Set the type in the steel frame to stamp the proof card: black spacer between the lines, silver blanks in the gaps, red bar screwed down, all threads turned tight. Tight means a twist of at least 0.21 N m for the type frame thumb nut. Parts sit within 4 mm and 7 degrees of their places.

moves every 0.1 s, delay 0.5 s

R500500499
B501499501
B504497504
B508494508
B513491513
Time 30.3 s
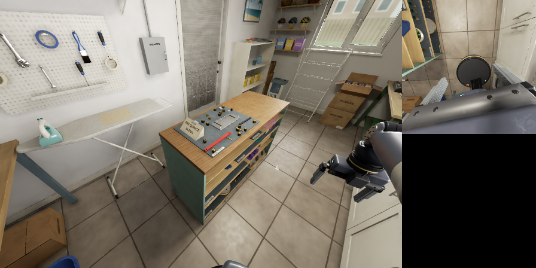C538 R612610310500600499584500446110e558531247 E532538

R501500500 B517488517
B521485521
B525482524
B529479529
B533477533
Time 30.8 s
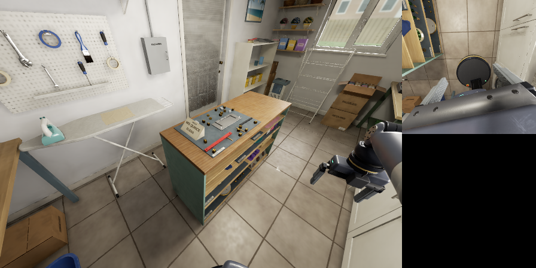C538 R612610310500600500584500446110e558531247 E532538

B536475536
B539473539
B543470543
B546468546
B550466549
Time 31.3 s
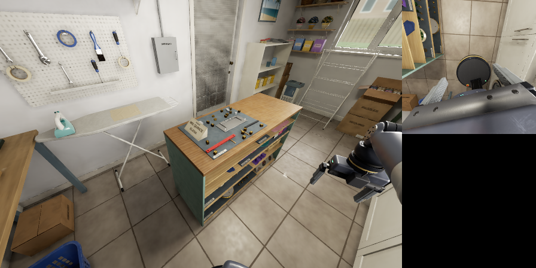C538 R612610310500600500584500446110e557531247 E532538

B551466550
B554464552
B556463555
B558461558
B558461557
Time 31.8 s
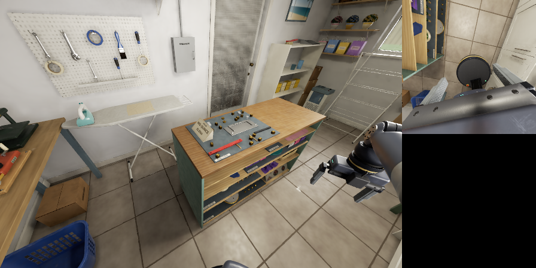C538 R611610310500600500584500446110e556531246 E532538

B561459559
B561459560
B562459561
B561460560
B563459561
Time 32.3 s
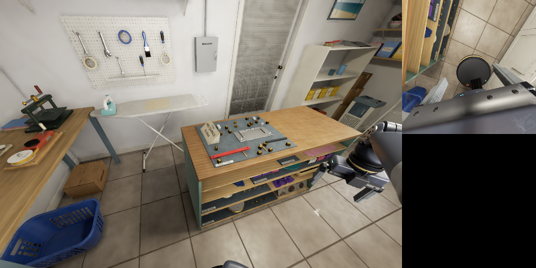C538 R611610310500600499584500446110e555531246 E532538

B562459560
B560460559
B561459560
B559461558
B557462556
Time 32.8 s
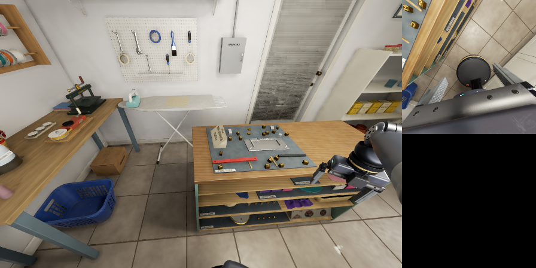C538 R612610310500600500584500446110e555531246 E532538

B555463555
B553464552
B551465550
B547468546
B545470544
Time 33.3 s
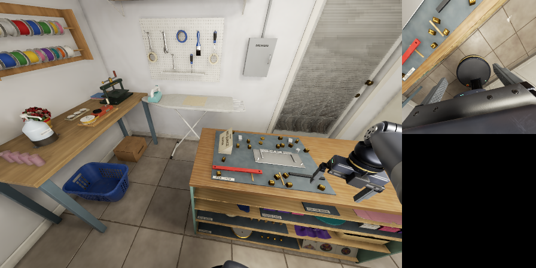C538 R611610310500600499584500446110e555531246 E532538

B542471541
B539473539
B535475535
B531478532
B527481527
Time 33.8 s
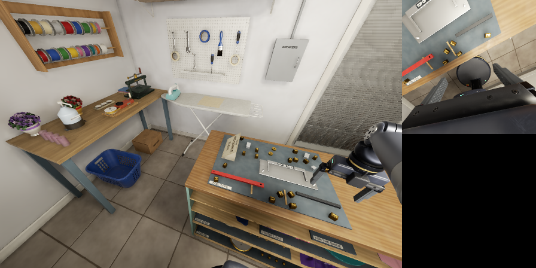C538 R611610310500600499584500446110e556531246 E532538

B524483524
B520486520
B515489515
B511492511
B507494508
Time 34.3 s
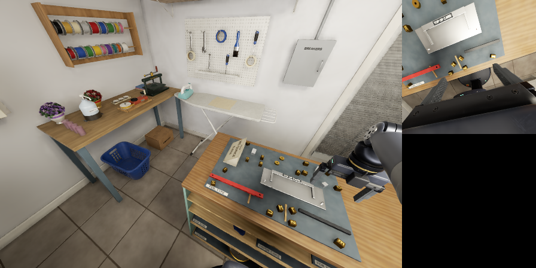C538 R611610310500600499584500446110e556531247 E532538

B503498503
hold
hold
hold
hold
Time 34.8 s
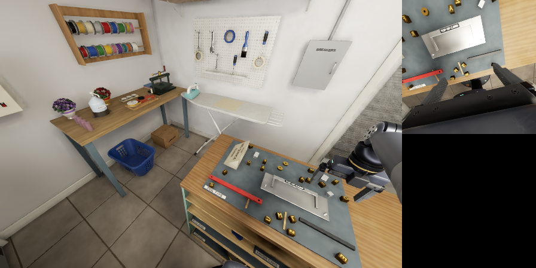C538 R611610310500600499584500446110e558531247 E532538

E493502
E471508
E439517
E408526
E390531
E389531
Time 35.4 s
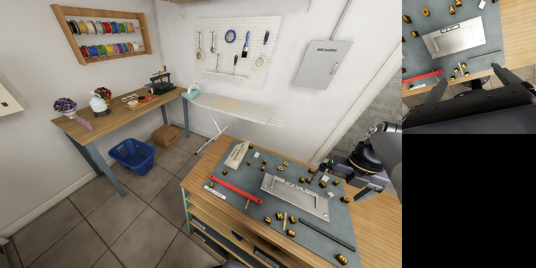C538 R611610310500600499584500446110e558531248 E532538

E406526
E440516
hold
hold
hold
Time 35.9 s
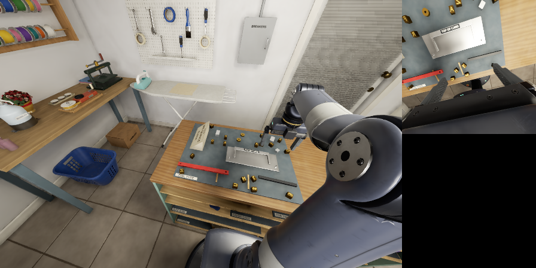C545 R571608349500600499599500483110e546529271 E509544

hold
hold
hold
R498504497500494500460
R495509495500486500460
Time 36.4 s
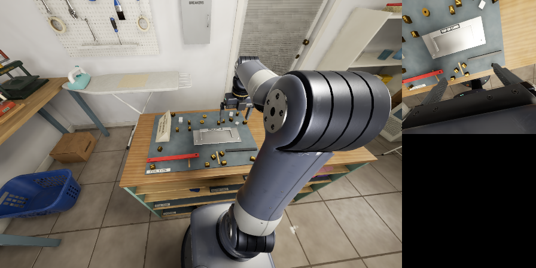C549 R537606365500600499600500510110e533527283 E494549

R490517491500474500460
R486524488500464500460
R483530485500456500460
R482534483500453500460
R482537483500451501467
R481539483500449501500
R481540483501450500500
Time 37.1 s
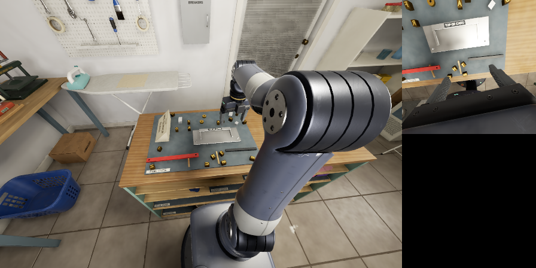C549 R534611363500600499595500531089e532527282 E494549

R482540483501452500500
R484538485500455500500
R485534487500460500500
R489526490500470500500
R494517493500482501500
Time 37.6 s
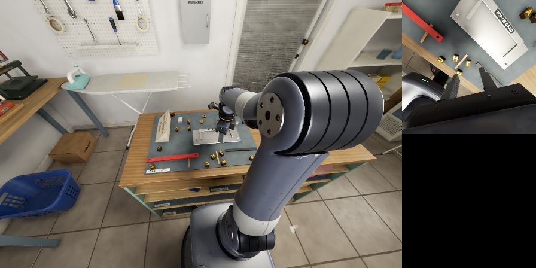C549 R524630355500600499535501594044e530527283 E494549

R497510497500492501500
R500507499500498500500
hold
hold
hold
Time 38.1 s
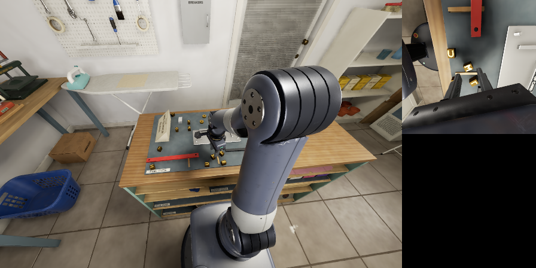C549 R515649347501600500460500592038e527529290 E494549

hold
hold
hold
hold
R500504500500499500500
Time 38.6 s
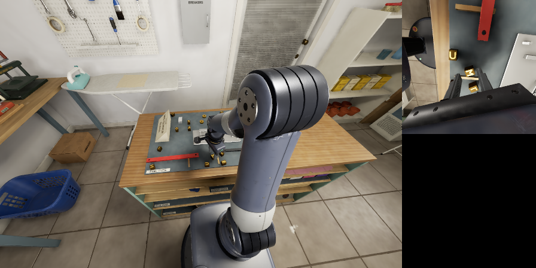C549 R515653346500600500453500588038e526530292 E494549

R500510500
R500512500500499500500
R501511500
R501506500
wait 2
R500500500500500501473
hold
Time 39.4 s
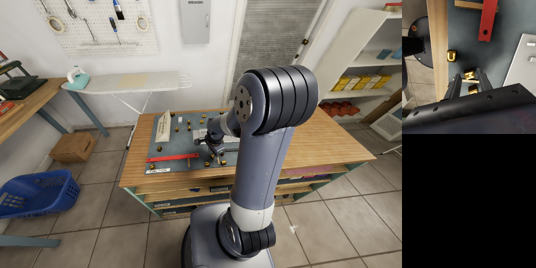C549 R514656346500600500452500588038e526531295 E494549

hold
hold
hold
hold
hold
hold
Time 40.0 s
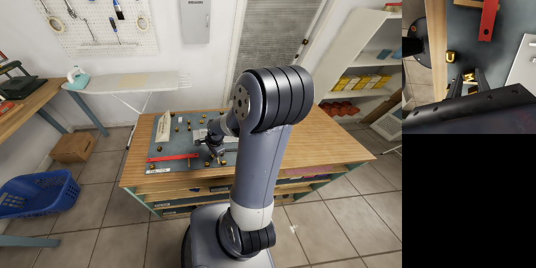C549 R514658347499600500452500588028e525531297 E494549

R501493500
R503486503
R509483514500503500500
R515483526500507500500
R521485535500510500500
R525487542500511499500
R525490543500511499500
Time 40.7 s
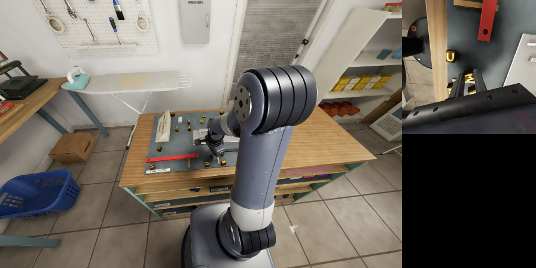C549 R515656347499600500452500588023e526531296 E494549

R525491544500511500500
R526494544501511500500
R526497544501511500500
R523499540500511500500
R520501535500510500500
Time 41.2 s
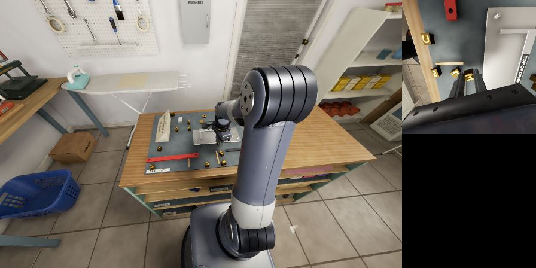C549 R525648364500600499466501594023e529532300 E494549

R515502525501506499500
R509502514501503499500
R504503506500502500500
R501504501
R500503499
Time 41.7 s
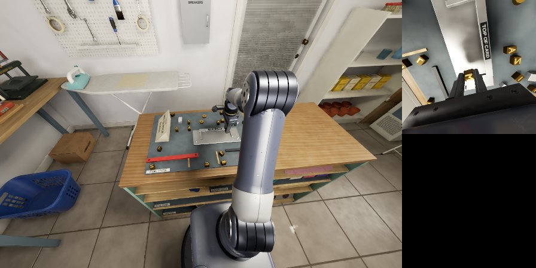C549 R538646387499600499486501599023e534541315 E494549

R500501499501500500500
hold
hold
hold
hold
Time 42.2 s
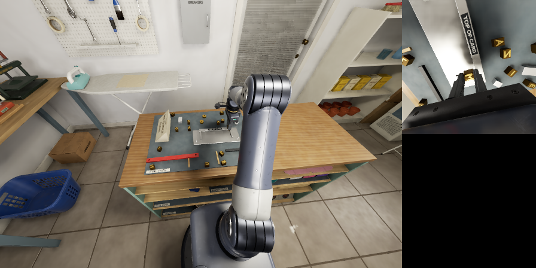C549 R541648393500600499492501600023e536546321 E494549

hold
R500499498
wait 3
R500504500
R500509500
R501513500
R501512500
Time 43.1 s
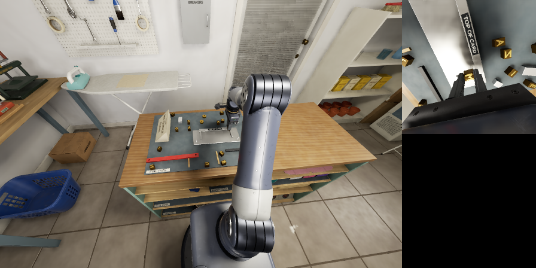C549 R541649393500600500492500600023e536545321 E494549

R502509501
R502506501
R501504501
hold
hold
hold
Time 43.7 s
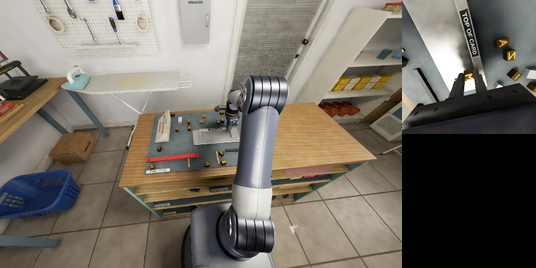C549 R541654393500600500491500600023e537547323 E494549

R501500499499500500510
R501500499499500500505
hold
R500499499
R500496499
R500490499
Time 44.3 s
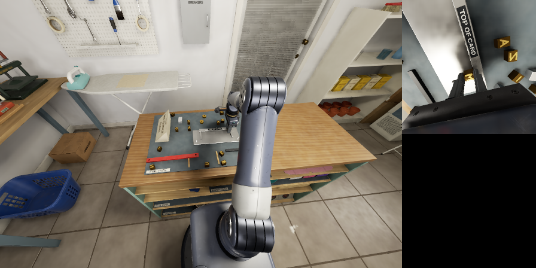C549 R542656394500600500492500600023e537549325 E494549

R502485506501496500500
R505483517501487500500
R509487529500477500510
R513494539500469500500
R514500544500465500500
